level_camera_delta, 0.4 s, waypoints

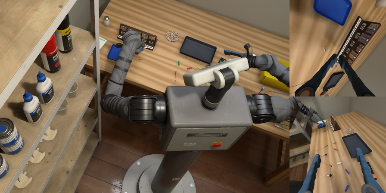R 575 1327 1042, -72 55 42, 51 2 86, 124. L 134 1407 1158, 26 82 52, 0 -53 85, 7. Camera 1495, 10 86 50, 99 -11 0

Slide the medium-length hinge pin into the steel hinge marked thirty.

L457498541546542544501
